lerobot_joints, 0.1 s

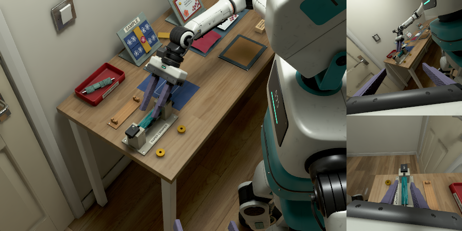R joints 47 72 -60 116 -91 41 -12, 478 -197 930, 40 59 -70, 74 -66 -13, 43. L joints -18 44 40 123 121 -91 106, 317 251 1059, 23 -90 -37, -95 -12 -30, 128. Torso joints 389. Base. Camera 384 616 1956, 1 -61 -79, -100 -2 0
{"right_j1.pos": 46.7, "right_j2.pos": 72.2, "right_j3.pos": -60.2, "right_j4.pos": 116.0, "right_j5.pos": -90.5, "right_j6.pos": 41.2, "right_j7.pos": -12.0, "right_grip.pos": 34, "left_j1.pos": -18.1, "left_j2.pos": 43.7, "left_j3.pos": 40.0, "left_j4.pos": 123.4, "left_j5.pos": 120.7, "left_j6.pos": -90.5, "left_j7.pos": 105.6, "left_grip.pos": 100, "t1.pos": 389.5, "forward.pos": 0.0, "left.pos": 0.0, "turn_left.pos": 0.0}

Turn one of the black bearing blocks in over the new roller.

{"right_j1.pos": 56.0, "right_j2.pos": 65.2, "right_j3.pos": -60.0, "right_j4.pos": 115.7, "right_j5.pos": -97.0, "right_j6.pos": 59.3, "right_j7.pos": 17.0, "right_grip.pos": 33, "left_j1.pos": -18.1, "left_j2.pos": 43.7, "left_j3.pos": 40.0, "left_j4.pos": 123.3, "left_j5.pos": 120.7, "left_j6.pos": -90.5, "left_j7.pos": 105.6, "left_grip.pos": 100, "t1.pos": 389.4, "forward.pos": -0.1, "left.pos": 0.0, "turn_left.pos": 0.0}
